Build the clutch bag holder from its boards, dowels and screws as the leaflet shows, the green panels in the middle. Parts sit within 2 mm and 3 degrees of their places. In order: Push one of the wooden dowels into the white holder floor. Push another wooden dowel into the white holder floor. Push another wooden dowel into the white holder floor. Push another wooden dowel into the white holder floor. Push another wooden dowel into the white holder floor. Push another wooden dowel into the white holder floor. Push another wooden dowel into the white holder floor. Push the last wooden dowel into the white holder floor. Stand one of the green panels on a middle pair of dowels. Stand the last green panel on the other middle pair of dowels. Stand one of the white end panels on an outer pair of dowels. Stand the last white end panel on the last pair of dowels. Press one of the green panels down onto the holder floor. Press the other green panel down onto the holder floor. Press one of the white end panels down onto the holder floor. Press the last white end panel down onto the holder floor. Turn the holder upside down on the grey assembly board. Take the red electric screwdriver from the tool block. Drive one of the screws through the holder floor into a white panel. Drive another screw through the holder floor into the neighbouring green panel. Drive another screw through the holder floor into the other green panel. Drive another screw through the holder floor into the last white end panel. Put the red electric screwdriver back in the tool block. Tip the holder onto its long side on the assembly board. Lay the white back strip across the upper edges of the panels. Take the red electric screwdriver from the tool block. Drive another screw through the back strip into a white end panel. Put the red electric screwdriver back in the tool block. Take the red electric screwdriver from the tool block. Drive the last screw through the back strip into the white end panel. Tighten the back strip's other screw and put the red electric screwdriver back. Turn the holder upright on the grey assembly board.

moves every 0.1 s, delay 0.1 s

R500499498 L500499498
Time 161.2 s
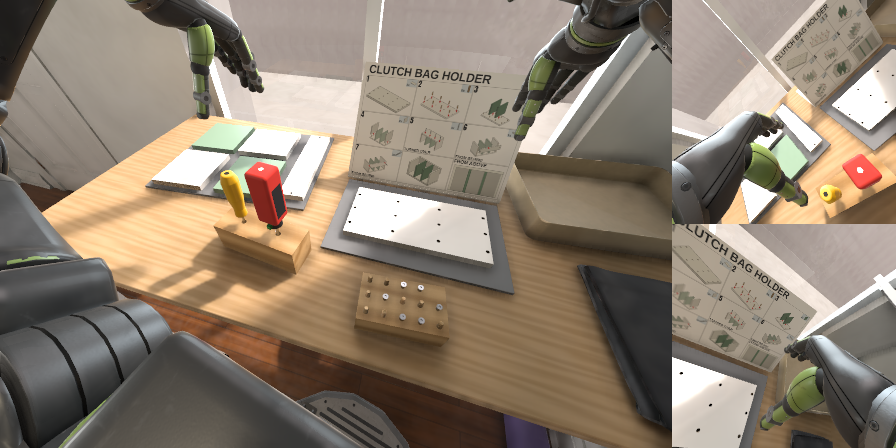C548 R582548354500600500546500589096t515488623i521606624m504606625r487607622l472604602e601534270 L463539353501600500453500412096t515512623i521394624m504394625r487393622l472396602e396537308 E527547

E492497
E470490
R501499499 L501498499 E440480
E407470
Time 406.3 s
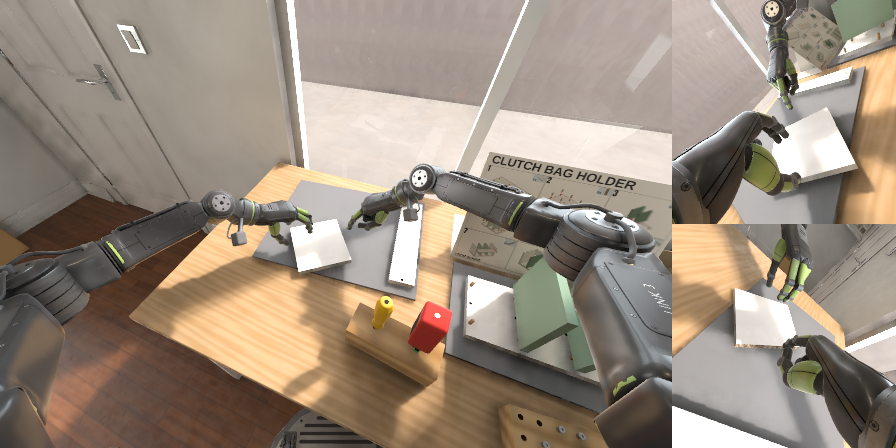C548 R529636369499600500406499534000t533578594i529610621m505541564r490538559l478538555e594571302 L476632363532594509415533458056t515489624i524418625m506418625r490460567l478461560e398582290 E500547

R489508495 L512507502
R486512494 L514510502500501501500
R487513495 L513511503
R491512497 L509511501
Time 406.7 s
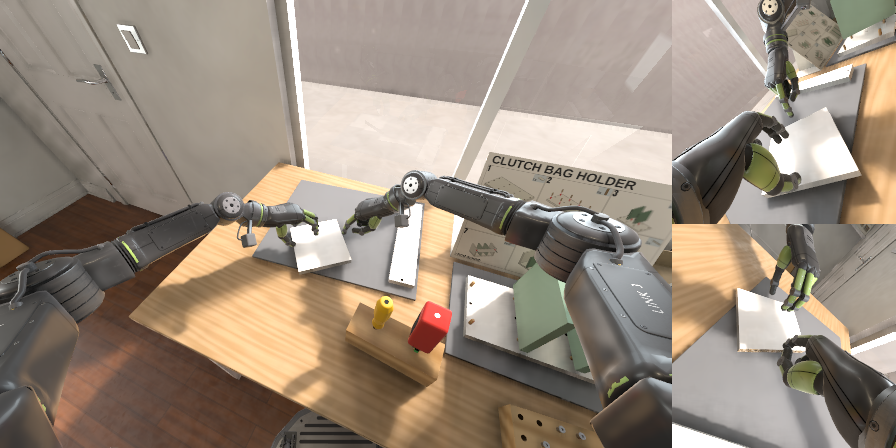C548 R524640368500600500406500534000t533578594i529610621m505541564r490538559l478538555e592573303 L481636364531595508414532459056t515489624i524418625m506418625r490460567l478461560e402584292 E500547

R497510498 L503509500
R500505498 L501505499
L500503498
hold
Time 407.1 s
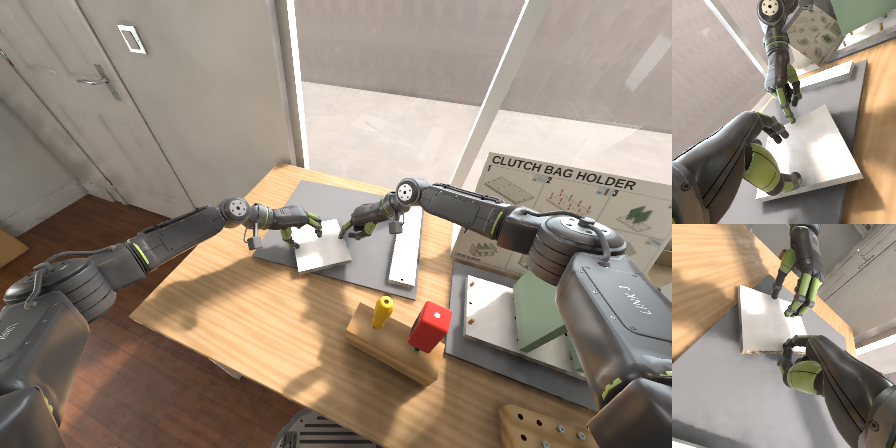C548 R522644367500600500406500534000t533578594i529610621m505541564r490538559l478538555e590576304 L482639365531595508414532459055t516488624i524418625m506418625r490460567l478461560e404586293 E500547

hold
Lt499501501
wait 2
R500499500
hold
Lt498502500
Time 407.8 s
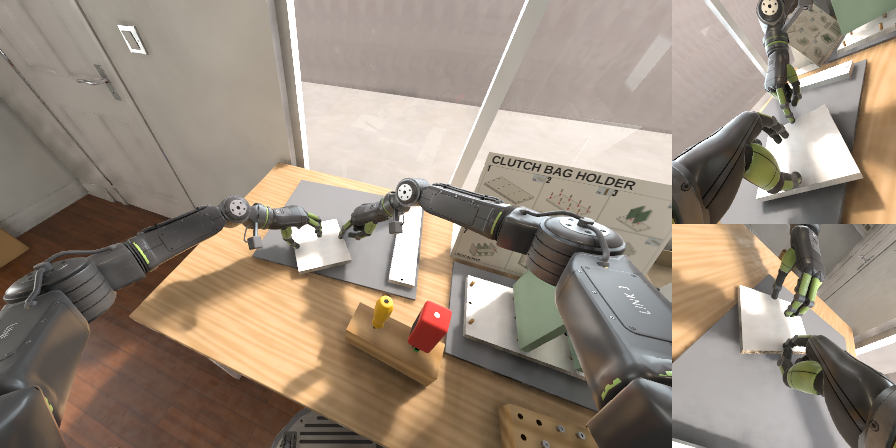C548 R522644368500600500406500534000t533578594i529610621m505541564r490538559l478538555e590576304 L483639365531595508414531459055t516488625i524418625m506418625r490460567l478461560e404586293 E500547

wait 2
R500501499
R500503499
R500503499 Lt498502499
hold
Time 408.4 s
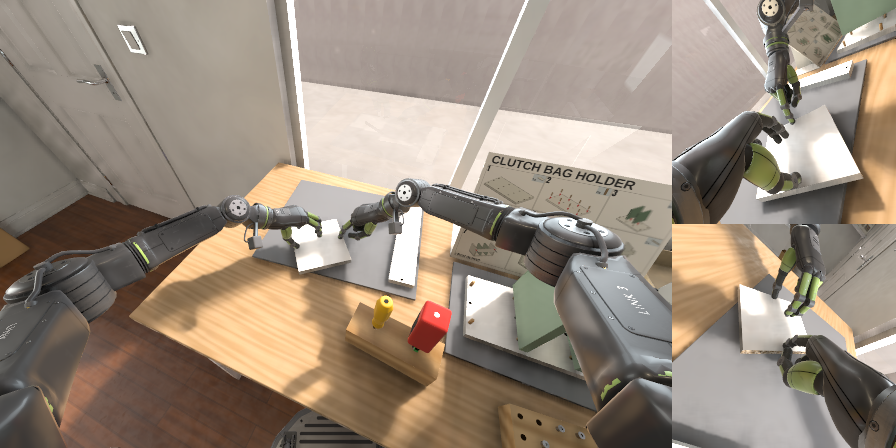C548 R522644368499600500406499534000t533578594i529610621m505541564r490538559l478538555e589576304 L483639365531595508414531459055t515488625i524418625m506418625r490460567l478461560e404586293 E500547

hold
Lt498502500
R501501499 L498502498
R507496502 L490497496
R512491505e503494500 L483492494
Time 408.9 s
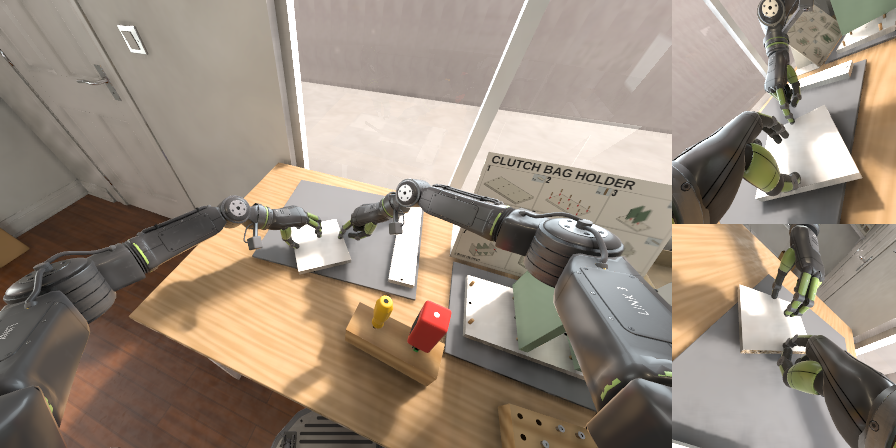C548 R523644368499600500406499534000t533578594i529611621m505541564r490538559l478538555e590576303 L481639364531595508414531459056t514489624i524418625m506418625r490460567l478461560e403586292 E500547

R511493504e502494501 L486494494t500501501
R506500500 L492502495t501499500
R503505499 L498509497e502503499
R501506499 L502510500t501499500
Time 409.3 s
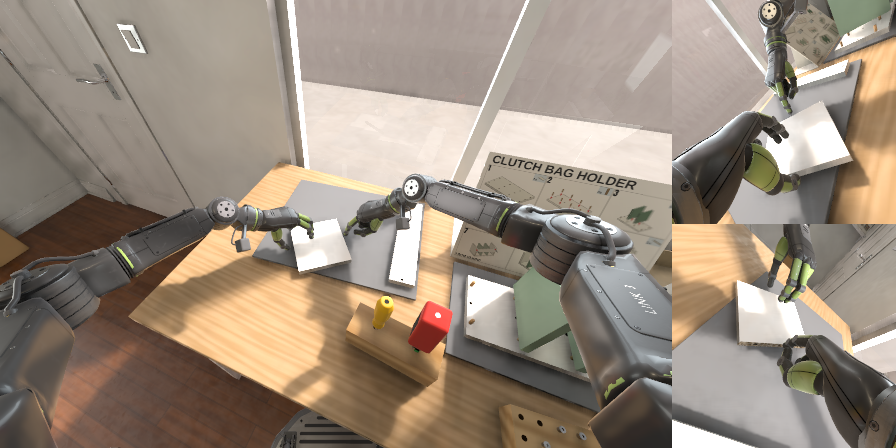C548 R526644369500600500406500534000t533578594i529610621m505541564r490538559l478538555e591575303 L477639363531595508415532459056t514489624i524418625m506418625r490460567l478461560e400586290 E500547

R498503499 L506506501
R496501498 L510502501
R496499497 L511499501
R497499497 L509498501
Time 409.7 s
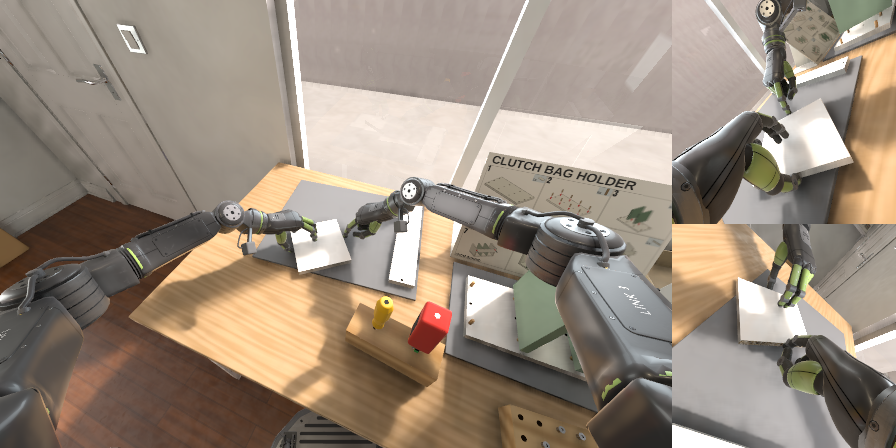C548 R525645369500600500406500534000t533578594i528608622m505541564r490538559l478538555e590576303 L480642363531595508414532459060t514493624i524418625m506418625r490460567l478461560e403587291 E500547

R498499498 Lt501496500
Ri502504499 L504499500t502493500
L503499500t502491500
Ri503505498 Lt502490500
Lt502489500
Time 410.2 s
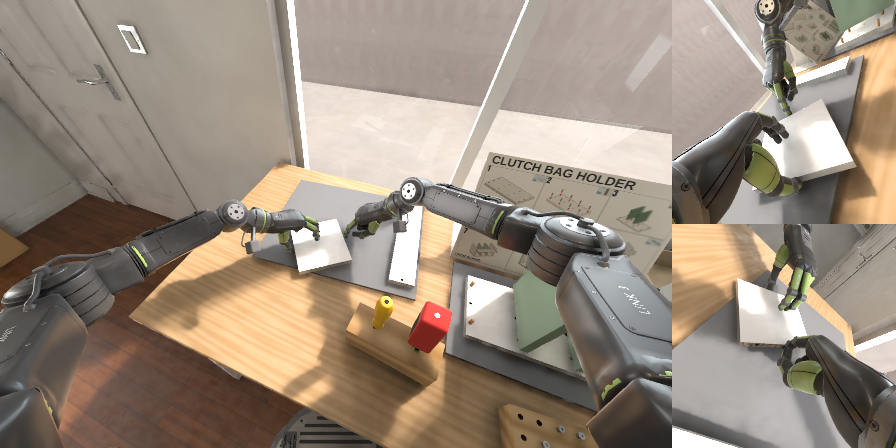C548 R525645369500600500406500534000t533578594i527606623m505541564r490538559l478538555e590576303 L481642364531595508414531459061t514494624i524418625m506418625r490460567l478461560e404587292 E500547

L503497499t503488500
Ri504507497 L503494499t503487500
Ri504508497 L504491500t503487500
L504488500500500500500t502486500
Ri504509496 L505483500500500501500t502485500
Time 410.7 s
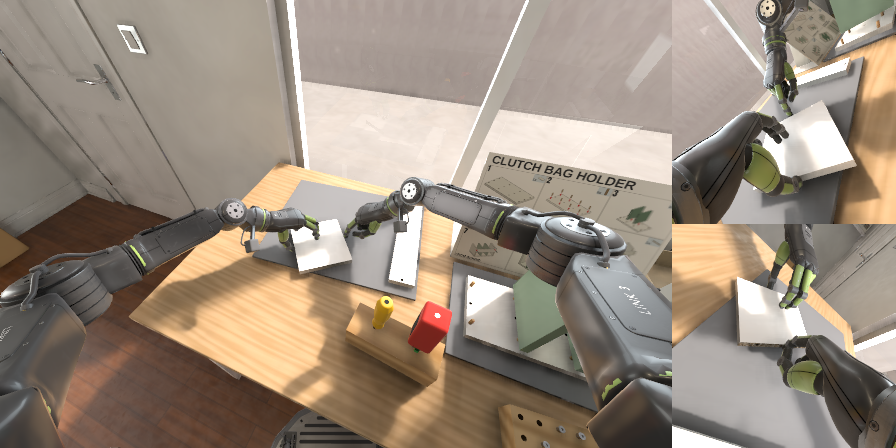C548 R526645369500600500406500535000t533578594i528607622m505541564r490538559l478538555e590576303 L481640364530595508414531459060t515493624i524418625m506418625r490460567l478461560e403586292 E500547

Ri504509496 L507479500500500502500t502485500
Ri504510496 L509476501500500502500t502484499
R497500497 L510475502500500502500e503482511
Ri505512495 L512474502499500502500t502484499
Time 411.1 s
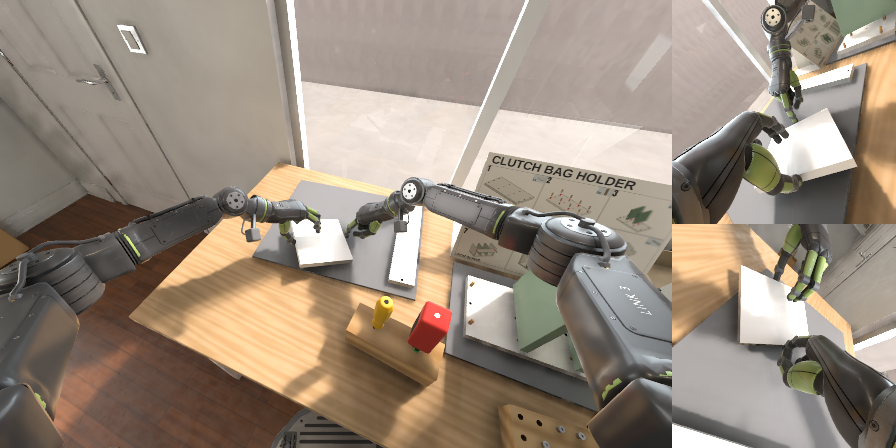C548 R526645370500600501406500535000t533578594i527606623m505541564r490538559l478538555e590576303 L482631365526596507413527459058t515491624i524418625m506418625r490460567l478461560e403579295 E500547

Ri506513495 L514473502499500503500t502484499
R495500497i506513494 L516474502500500503500
R494500497 L517475503500500502500
R494500497i506512494 L519477503499500502500
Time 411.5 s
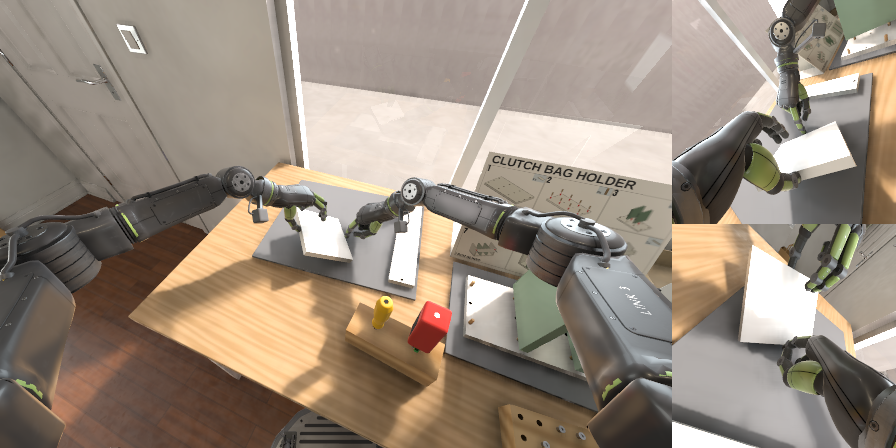C548 R526646369500600500406500535000t533578594i528606623m505541564r490538559l478538555e590576303 L487620366521597506412522458053t515486624i524418625m506418625r490460567l478461560e405571299 E500547

R495500497i506514493 L520480504499500503500
R496499497i506514493 L522483504499500503500t501490499
R496499497 L522486504499500502500t501491499
R497498498i506513494 L522489504500500502500t501492499e519490511
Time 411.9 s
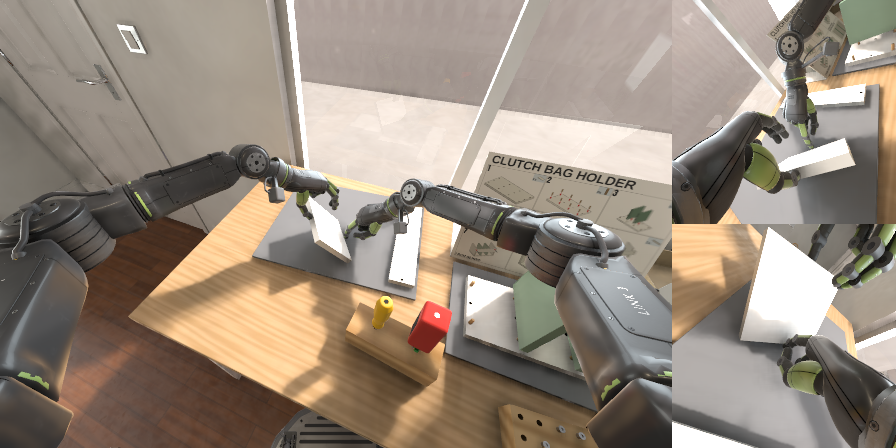C548 R526646369501600500406500535000t533578594i529610621m505541564r490538559l478538555e590576303 L495612368517599504411517458051t516484624i524418625m506418625r490460567l478461560e412565305 E500547

R498497499 L520491504500500502500t501494500e520490511
R499497499 L520493504500500502500t500495500
R500498498i503509495 L519496504500500502500t500498500
R501497499 L517497503t499500500
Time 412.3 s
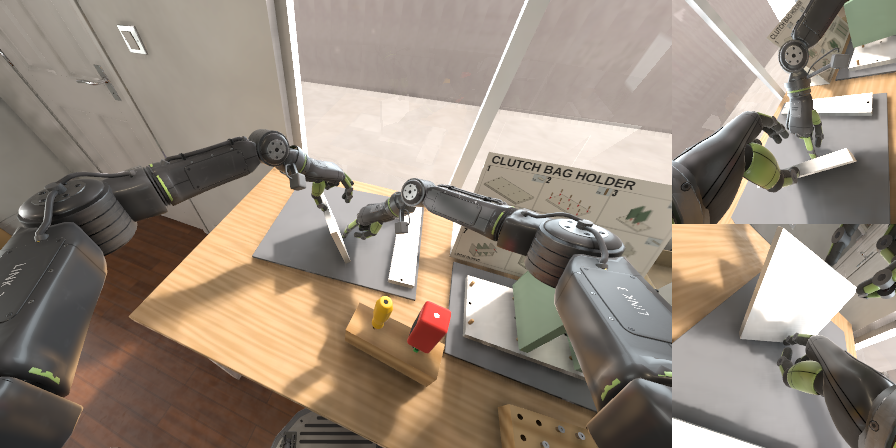C548 R527646370500600500406500534000t533578594i532616618m505541564r490538559l478538555e590577303 L504608370513599504410513458048t516481624i524418625m506418625r490460567l478461560e420561309 E500547

R502496499i501507497 L515498502500500501500t499502500
R502496500i501504498 L513499502500500501500t499504500
R502497499i500501499 L511499502500500501500t499505500
R502497499i499497501 L510499502500500501500t499505500
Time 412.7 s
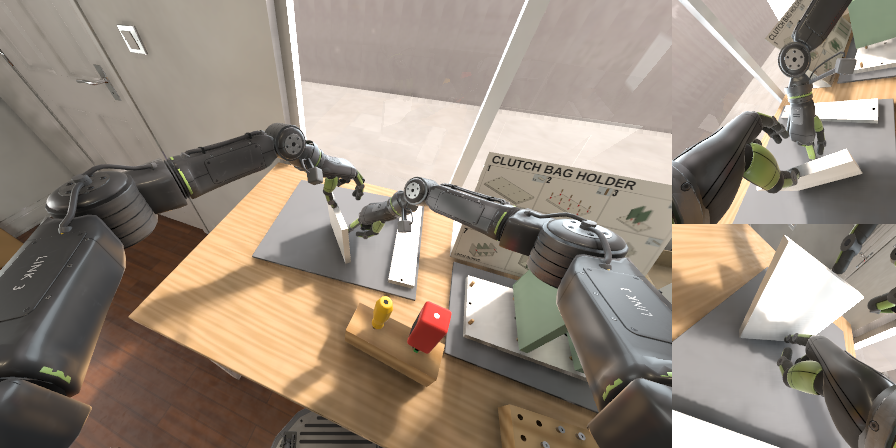C548 R528645370500600500406500534000t533578594i532621616m505541564r490538559l478538555e590576303 L510607372511599503410511458051t516484624i524418625m506418625r490460567l478461560e427561311 E500547

R503497500i497492504 L509500501t499504500
R503498500i497492504 L507500501t499504500
R502498500i498493503 L505500500500500501500
R501499499i499496502 L503500500t500503501
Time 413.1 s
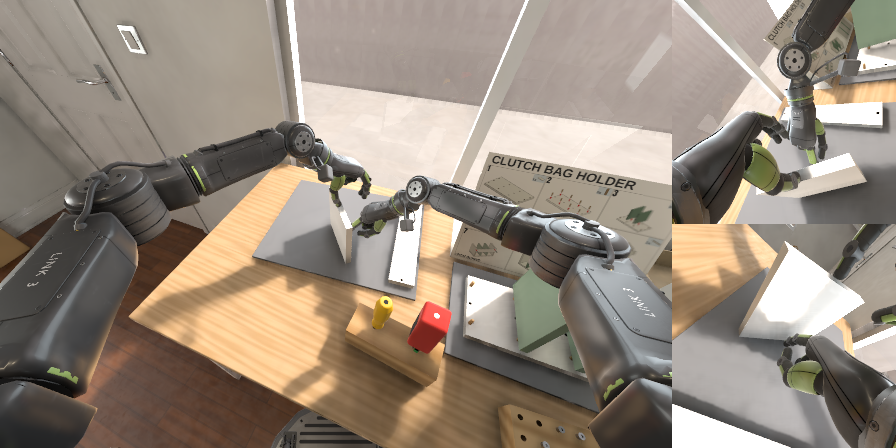C548 R529645370500600500406500534000t533578594i529612620m505541564r490538559l478538555e591576302 L513607373510600502410510458055t515488624i524418625m506418625r490460567l478461560e431560312 E500547

hold
L500500499
hold
hold
Lt500499500
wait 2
